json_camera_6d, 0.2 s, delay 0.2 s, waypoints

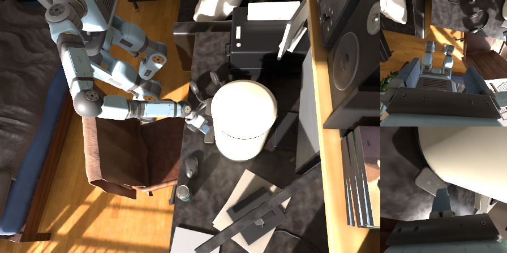R 76 15 1220, 63 54 56, 53 23 -82, 0. L -53 -730 953, 13 38 92, -11 92 -37, 94. Camera 1237, -13 -38 -92
{"right": {"position": [0.076, 0.015, 1.220], "rotation": [0.570, -0.809, 0.144, 0.532, 0.230, -0.815], "gripper": 0.000}, "left": {"position": [-0.053, -0.730, 0.953], "rotation": [0.985, 0.047, -0.163, -0.105, 0.924, -0.369], "gripper": 0.094}}

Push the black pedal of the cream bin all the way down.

{"right": {"position": [0.084, 0.022, 1.238], "rotation": [0.571, -0.808, 0.143, 0.531, 0.231, -0.816], "gripper": 0.000}, "left": {"position": [-0.053, -0.730, 0.953], "rotation": [0.985, 0.047, -0.164, -0.105, 0.924, -0.369], "gripper": 0.094}}
